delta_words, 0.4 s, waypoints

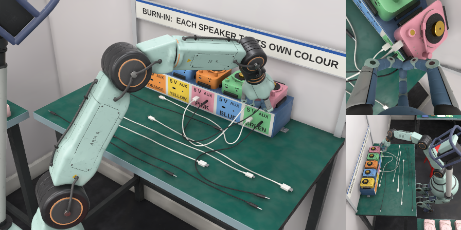R 288 706 1150, 31 87 39, 94 -24 -22, 0, tips 0 -9 133, 4 3 130, -9 4 133. Base. Camera 828, 0 54 84, 100 -1 0

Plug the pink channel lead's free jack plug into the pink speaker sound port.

R left 2 down 1 near 3 tipaway 0 close 1t500505497i498497498m507497495
